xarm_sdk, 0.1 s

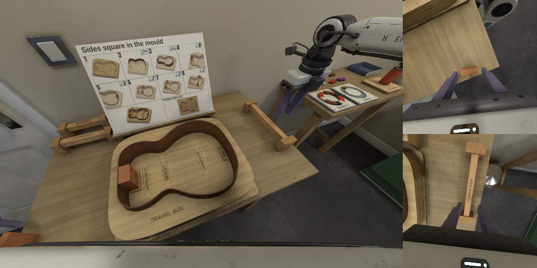R 544 -319 129, -1 0 -100, 35 -94 -1, 48. L 144 476 73, 1 -17 -98, -100 -10 0, 74. Base. Head 0 50. Camera 147 0 479, 64 0 -77, 0 -100 0
right.set_servo_cartesian([544.4, -319.1, 128.8, -179.6, 0.4, 20.6])
right.set_gripper_position(321)
left.set_servo_cartesian([143.5, 475.5, 72.9, 179.8, -10.1, -84.5])
left.set_gripper_position(494)
base.move(0.0, 0.0, 0.0)
head.move(0.1, 50.3)

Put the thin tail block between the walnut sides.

right.set_servo_cartesian([575.3, -303.0, 125.8, -179.8, 0.0, 20.6])
left.set_servo_cartesian([143.5, 475.5, 64.9, 179.8, -10.0, -84.4])
left.set_gripper_position(229)
